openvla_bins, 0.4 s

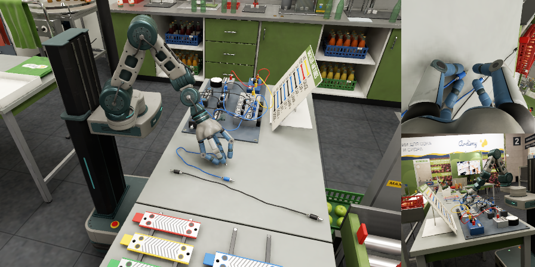R 84 93 1073, 47 88 6, -13 14 -98, 35, tips 0 -27 158, 27 0 157, 0 27 157, -27 0 157. Base. Camera 1584, -1 -81 -59

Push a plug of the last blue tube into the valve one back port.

128 129 129 128 128 128 31 128 133 128 124 128 128 128 123 128 132 128 128 128 128 128
